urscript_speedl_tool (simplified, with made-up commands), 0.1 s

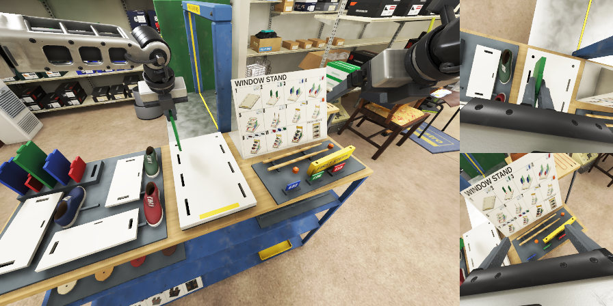R 282 158 343, 0 73 68, 100 0 0, 110. L -183 273 451, -12 94 32, 94 0 33, 7. Base. Camera 1340, 0 69 72, 100 0 0

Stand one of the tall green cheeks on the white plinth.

right: speedl(in_tool([0.000, 0.000, 0.000, 0.00, 0.00, 0.00]), a=5)
right: rq_move(0)
left: speedl(in_tool([-0.019, 0.271, 0.014, 0.00, 0.00, 0.00]), a=5)
left: rq_move(254)
set_base([0.000, 0.000, 0.00])
